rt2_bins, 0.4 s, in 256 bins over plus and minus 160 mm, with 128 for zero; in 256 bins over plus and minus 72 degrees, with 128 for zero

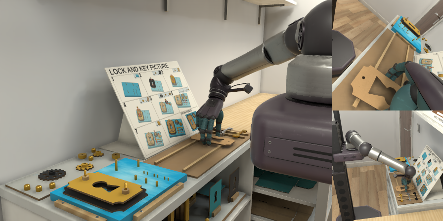R 440 -372 21, 0 2 -100, 0 100 2, 71, tips 15 3 124, 23 89 125, 6 89 125, -10 40 66, -22 39 60. Base. Camera 7 582 346, 53 -82 -22, -84 -55 0

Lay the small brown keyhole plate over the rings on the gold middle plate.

0 128 128 128 128 128 128 113 129 144 127 128 121 128 128 122 127 128 128 126 129 128 126 128 128 128
